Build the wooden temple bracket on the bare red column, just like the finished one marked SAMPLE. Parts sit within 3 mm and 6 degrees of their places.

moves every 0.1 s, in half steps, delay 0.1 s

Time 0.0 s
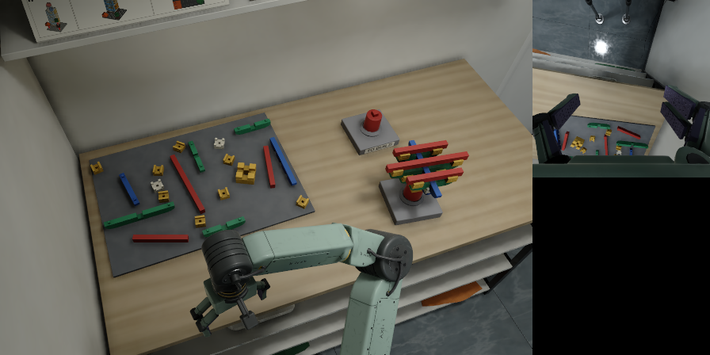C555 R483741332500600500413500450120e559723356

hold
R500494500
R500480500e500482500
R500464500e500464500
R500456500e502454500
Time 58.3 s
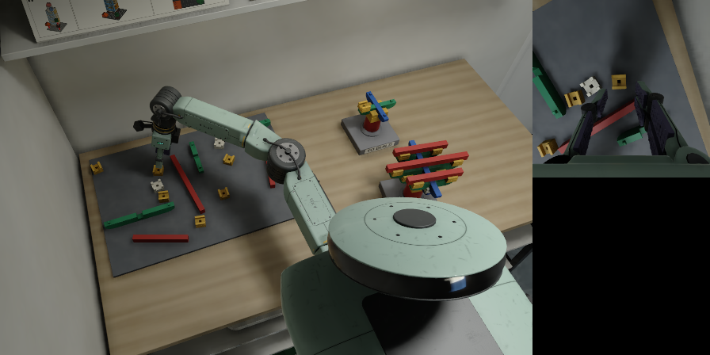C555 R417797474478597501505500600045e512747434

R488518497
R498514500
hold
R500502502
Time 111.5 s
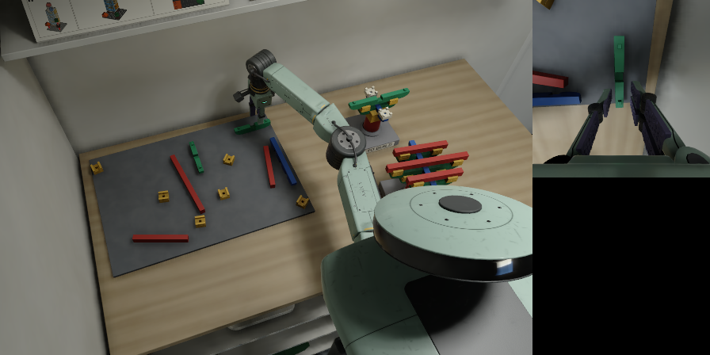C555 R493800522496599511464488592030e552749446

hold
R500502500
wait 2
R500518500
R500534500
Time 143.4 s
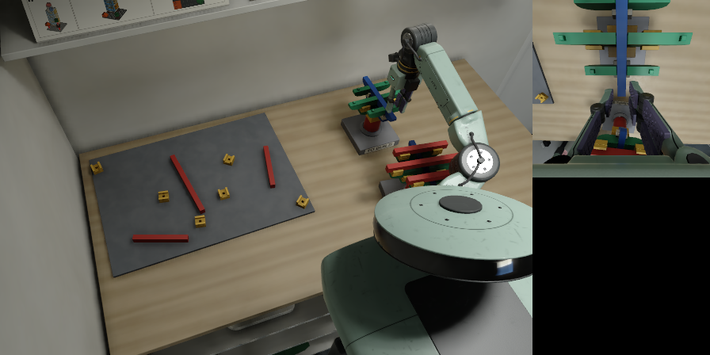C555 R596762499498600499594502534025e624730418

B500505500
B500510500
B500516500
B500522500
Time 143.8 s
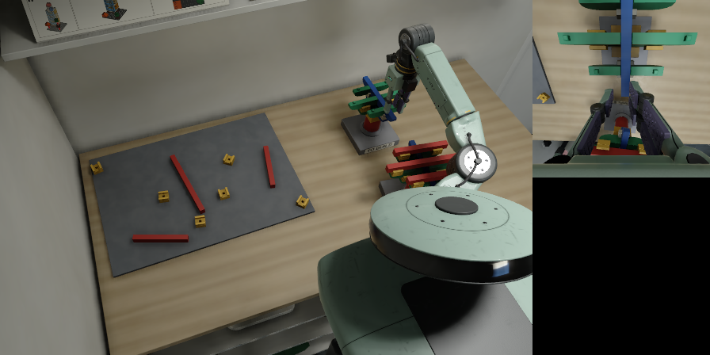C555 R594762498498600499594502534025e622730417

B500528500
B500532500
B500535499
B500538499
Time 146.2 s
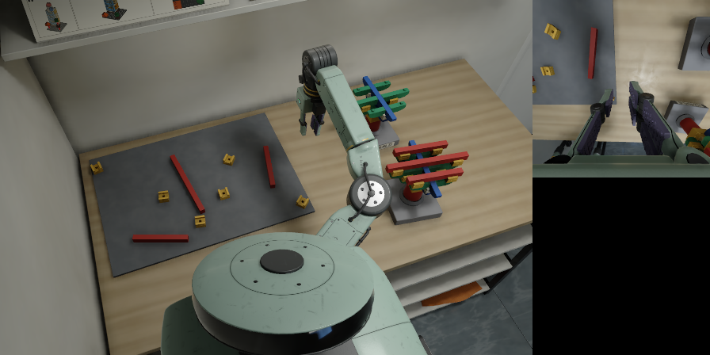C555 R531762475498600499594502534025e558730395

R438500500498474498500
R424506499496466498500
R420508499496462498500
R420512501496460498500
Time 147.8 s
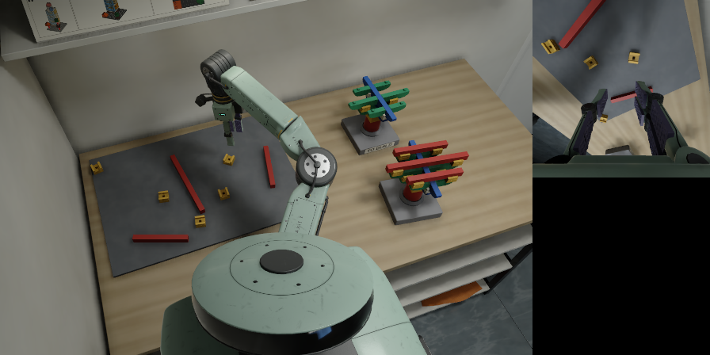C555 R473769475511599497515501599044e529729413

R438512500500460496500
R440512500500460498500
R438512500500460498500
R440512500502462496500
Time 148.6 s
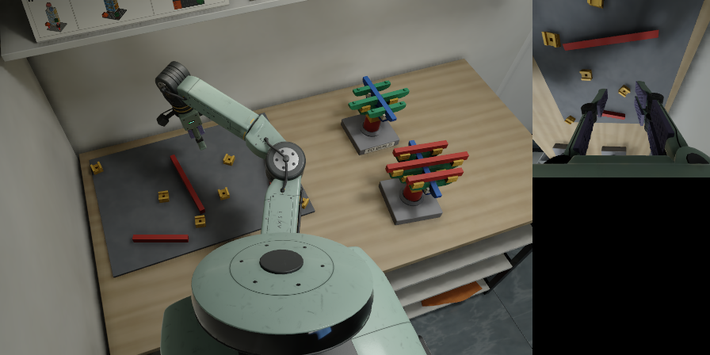C555 R450774475516599505463501593044e511731418

R438514500502460496500
R440514500502460496500
R440514502504460498500
R440514502504460498500
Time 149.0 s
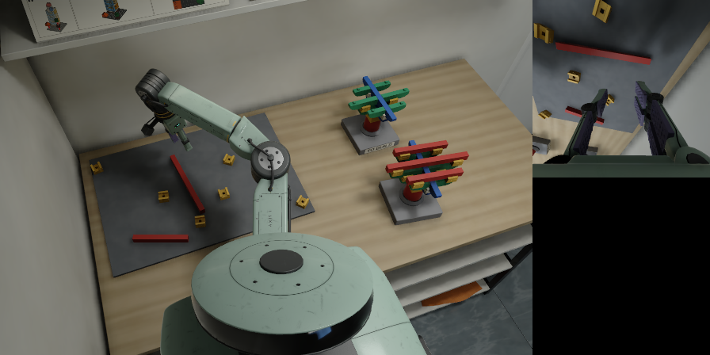C555 R436777475516598511435501576044e502732419

R438514500504462498500
R438514500502462498500
R440514500504460498500
R440514502504460498500
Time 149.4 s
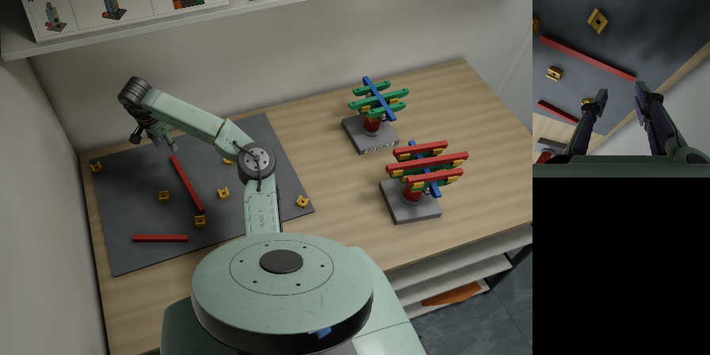C555 R423780475513598518417501555044e494734420

R438514500504462500500
R434516500504460500500
R434516500504460500500
R434516502504460500500
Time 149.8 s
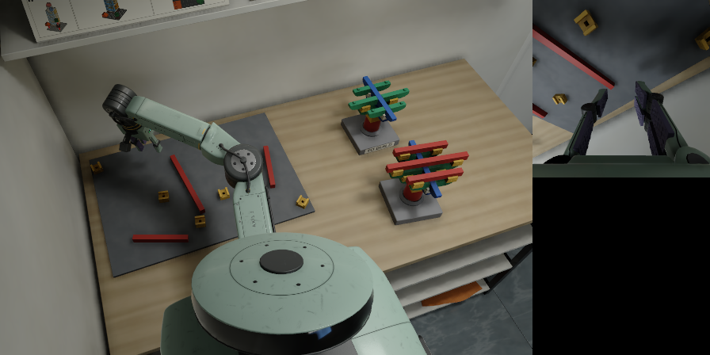C555 R410783475508597523405501530044e486736420

R432516501504460500500
R432518501506460500500
R430520499506460500500
R428520501504460500500
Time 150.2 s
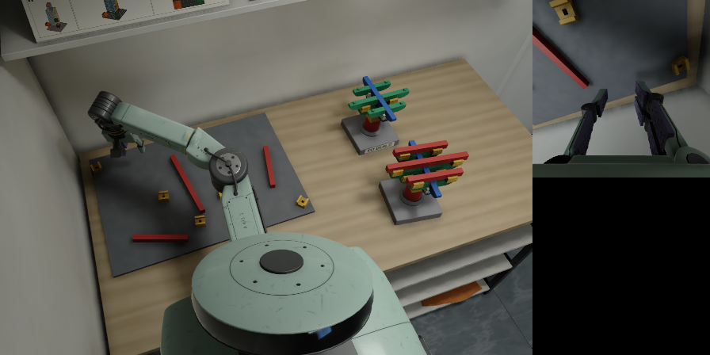C555 R396787475501596527400501501044e477739419

R426520499504460502500
R424522499504460502500
R422524501506460502500
R420524501506462502500
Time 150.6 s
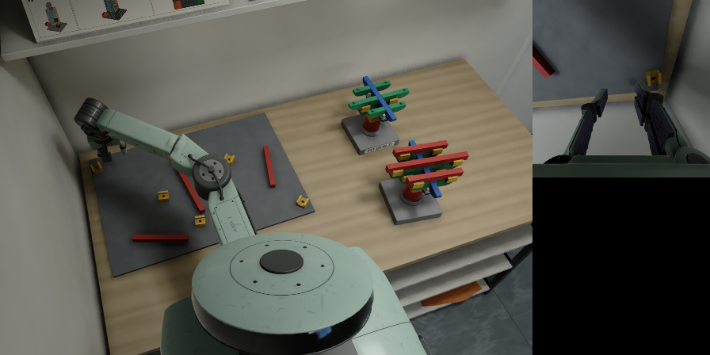C555 R381791475493596528404500473044e466743416

R424526499504464502500
R436524500504470502500
R452522501504478502500
R472522500502488502500
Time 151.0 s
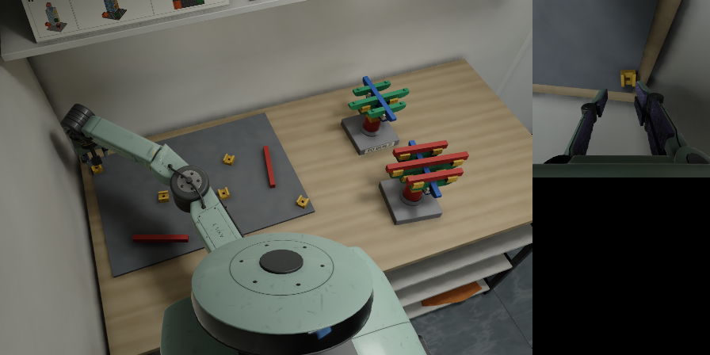C555 R367796474486595528412500453044e453747411

R488518501500494502500
R496512502
R500506500
hold
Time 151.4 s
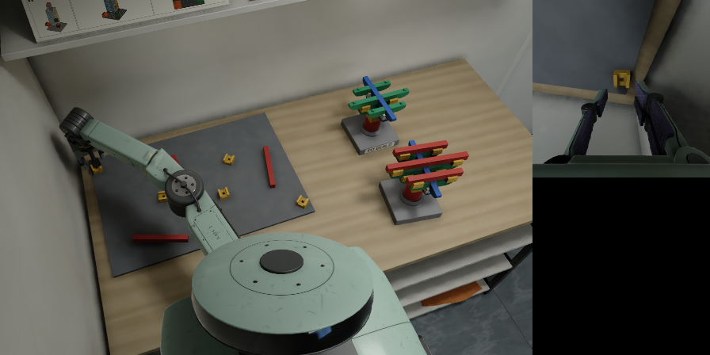C555 R364799475483595527415500448044e450749409

hold
hold
R500514498
R500528498500502500500
R500538498
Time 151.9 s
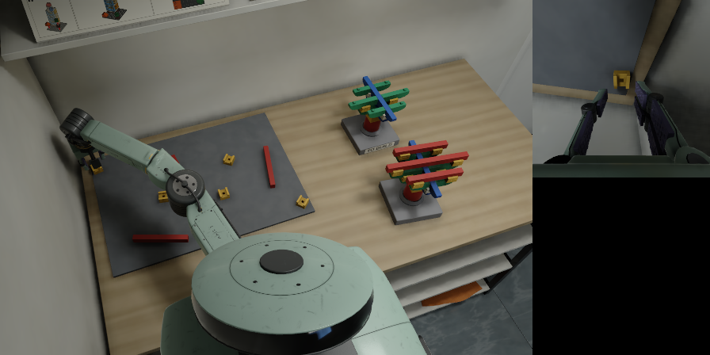C555 R364800474483595528415500448044e451750410

R500536498
R500530498
R500522500
R500512502
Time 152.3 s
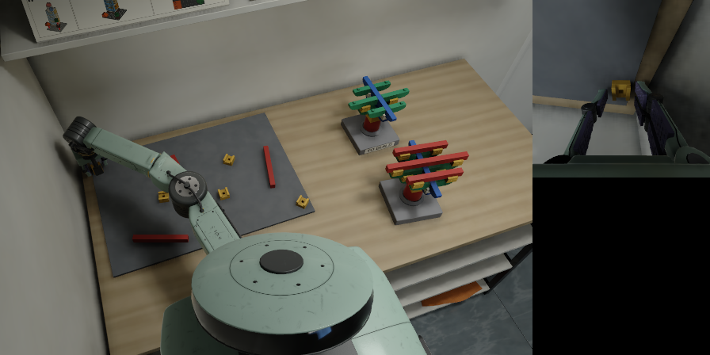C555 R364808474483595528414500449044e452753411

hold
hold
R500498500500500500460
R500500500500500500460
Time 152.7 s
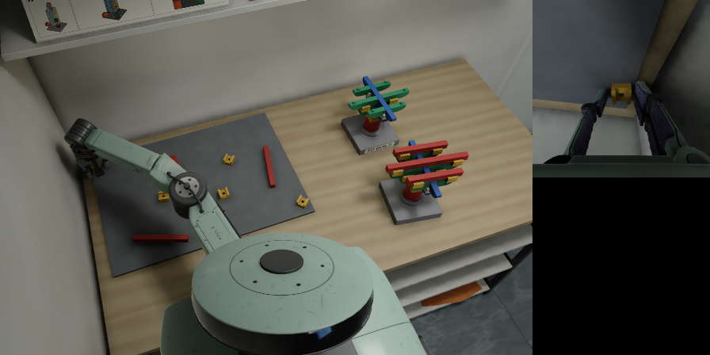C555 R364809474483595528414500449044e452754411

R500500500500500500460
R500500500500500500460
hold
hold
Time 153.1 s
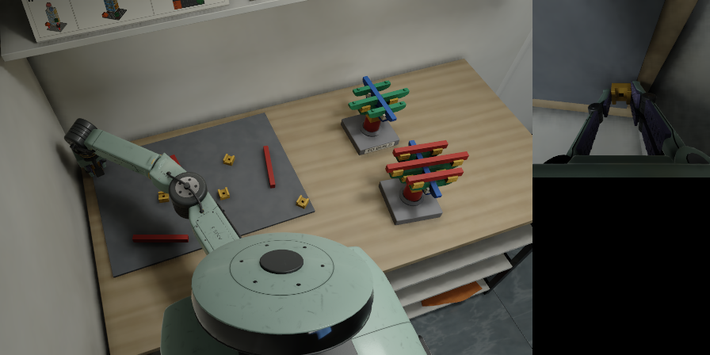C555 R364809474483595528414500449030e452754411

hold
hold
hold
hold
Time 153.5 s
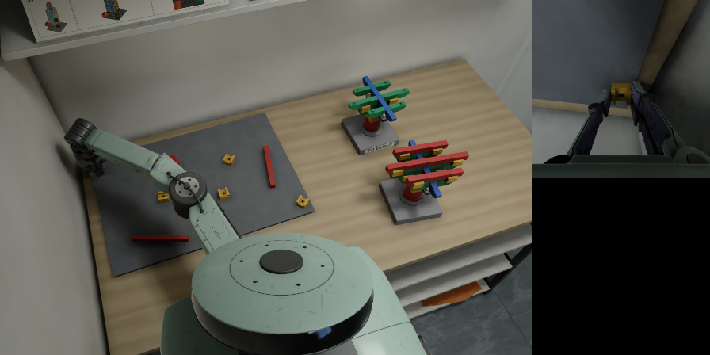C555 R364809474483595528414500449030e452754411

R500488500
R500474500
R500460500
R500456498
R500460498
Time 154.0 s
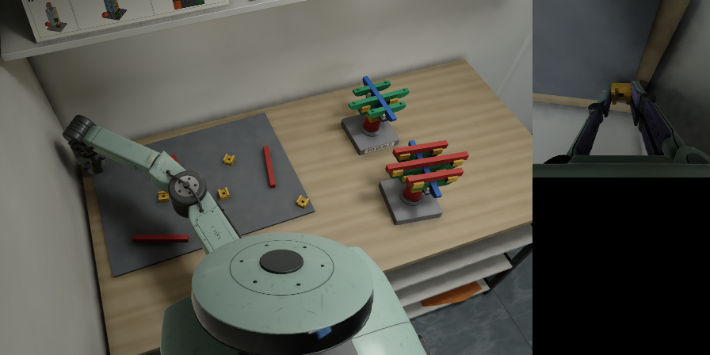C555 R364805474483595528414500449029e451752410

R500466500
R500480500
hold
hold
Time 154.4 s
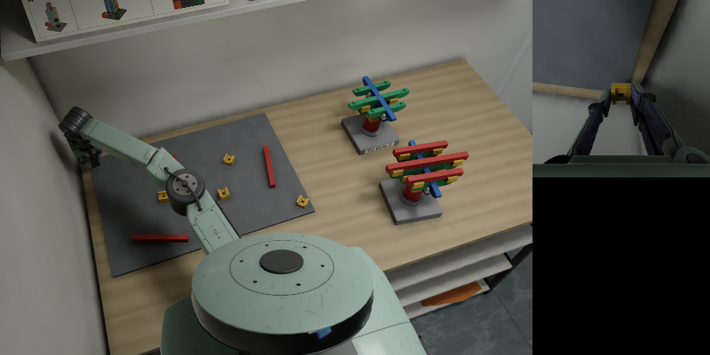C555 R364798474483595528414500449029e451749410

hold
hold
B500498500
B500494500
B500488500
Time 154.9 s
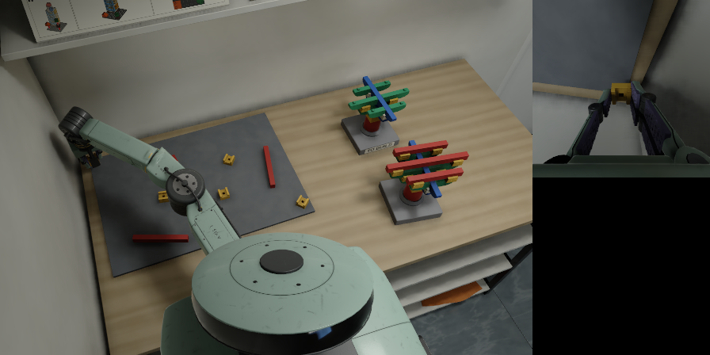C555 R364798474483595528414500449029e451749410

B500483500
B500478500
B500474500
R500498500 B500470499
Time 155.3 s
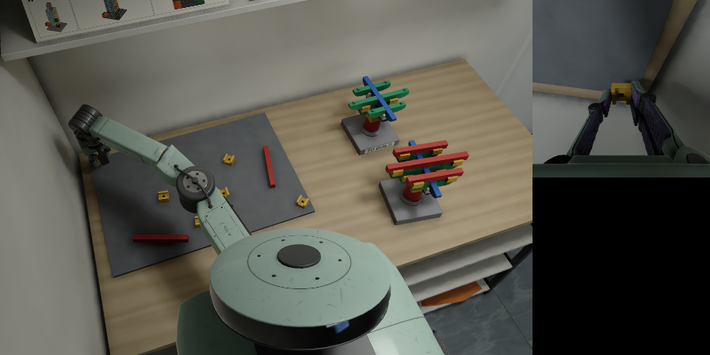C555 R371798477483595528414500449029e457749412

B499466499
B499463500
R500500500 B500461500
B500459500
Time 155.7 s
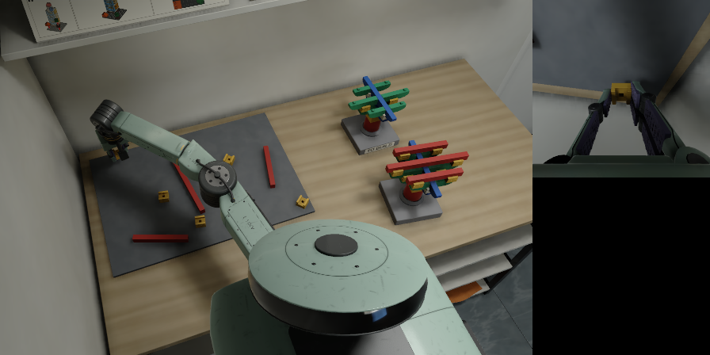C555 R385797481483595528414500449029e470748416

B500456500
B499454500
B500454499
B500454499
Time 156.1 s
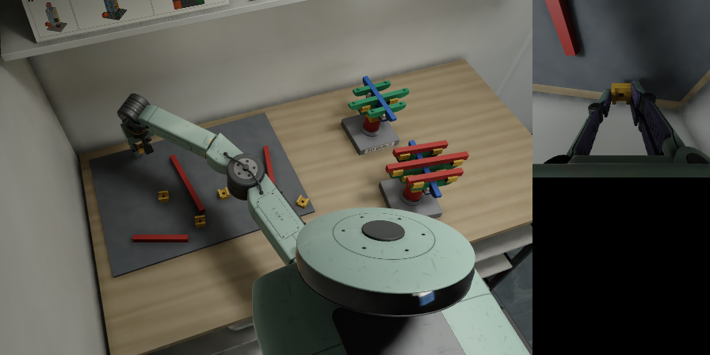C555 R402798487483595528414500449029e486749422

B500455500
B499456500
B499457500
B500459499
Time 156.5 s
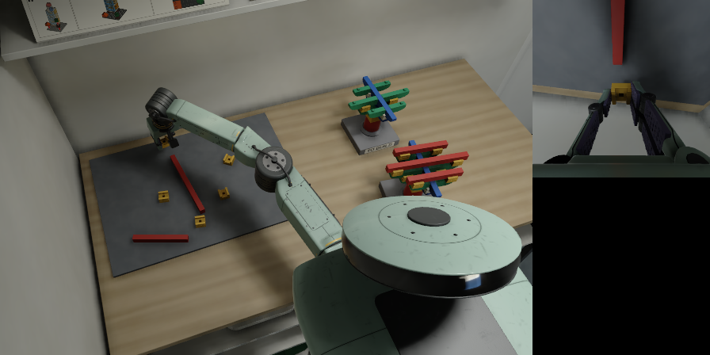C555 R420798493483595528414500449029e504749428

B500461499
B500464500
B499468500
B500472500
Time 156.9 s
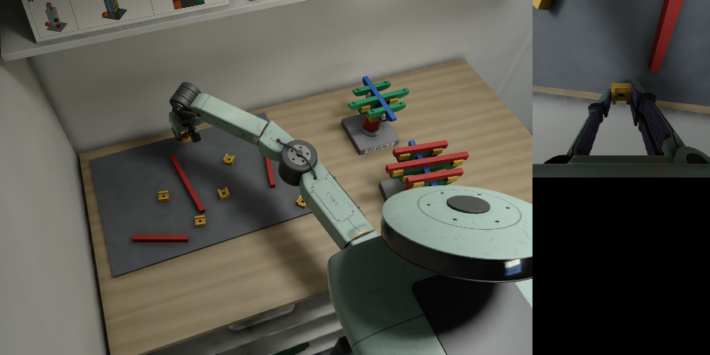C555 R435798498483595528414500449029e520749433

B500476500
B500481500
B500485500
B500491500
